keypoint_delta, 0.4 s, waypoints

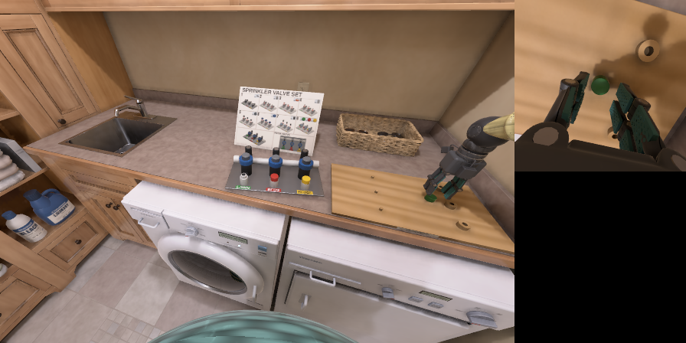R 657 489 478, -1 100 0, 94 1 -34, 45. Base. Camera 558, 0 65 76, 100 0 0

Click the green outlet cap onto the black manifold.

R500536503501500500501499499
